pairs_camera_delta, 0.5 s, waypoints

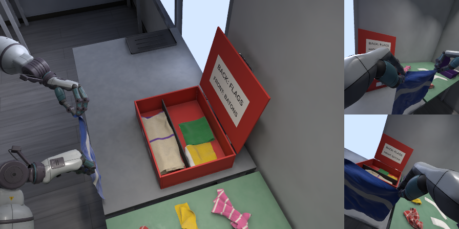R -301 188 1044, 28 39 88, 89 -46 -8, 0, tips 19 49 154, 31 63 155, 5 63 154. L -384 -10 1202, 33 94 3, -93 32 18, 0, tips 21 -52 151, 30 -69 154, 6 -70 152. Base. Camera 1254, 0 -63 -78

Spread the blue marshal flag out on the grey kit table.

R: position x=+0 y=+0 z=+0 thumb thumb_x=+4 thumb_y=+18 thumb_z=-6 index index_x=-1 index_y=-13 index_z=-5 middle middle_x=+1 middle_y=-4 middle_z=-2 | L: position x=+0 y=+0 z=+0 thumb thumb_x=+2 thumb_y=-8 thumb_z=-3 index index_x=+0 index_y=+7 index_z=-3 middle middle_x=+0 middle_y=+0 middle_z=+0 | base forward=+0 left=+0 turn_left=+0.0
